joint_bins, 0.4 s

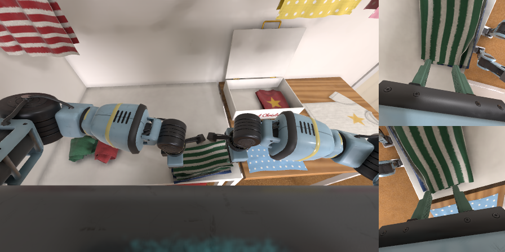R joints 76 41 -83 121 55 -88 -16, 385 -155 202, 12 0 -99, 99 6 12, 45. L joints 93 21 -103 114 62 -81 11, 369 47 201, 12 1 -99, -99 -6 -12, 45. Torso joints 469. Base. Head 0 55. Camera 145 0 736, 57 0 -82, 0 -100 0

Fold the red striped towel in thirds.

129 123 123 141 70 130 146 104 137 132 117 147 73 114 151 105 128 128 128 128 128 128
